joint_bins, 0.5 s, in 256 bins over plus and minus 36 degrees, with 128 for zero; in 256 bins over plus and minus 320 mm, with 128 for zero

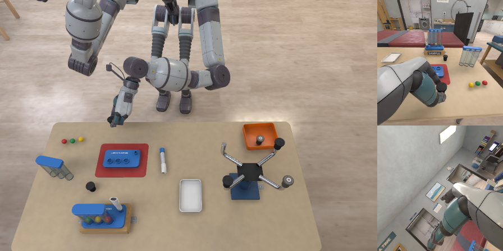R joints 94 17 -14 130 3 -76 106, 738 -129 596, 75 64 17, 59 -76 27, 119, tips 21 -14 152, 30 130 154, 6 130 155. L joints 87 17 -47 105 23 -86 85, 834 -93 81, 18 -51 -84, -94 -34 0, 8, tips 21 -37 153, 24 -76 155, 9 -55 80. Torso joints 282. Base. Camera 1459 323 1019, -56 -8 -82, -13 99 -1

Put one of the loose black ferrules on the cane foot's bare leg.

127 128 128 128 128 128 128 255 128 128 128 128 128 128 128 128 128 142 150 152 130 139 105 130 0 128 128 128 128 128 128 128 128 128 128 128 128 128
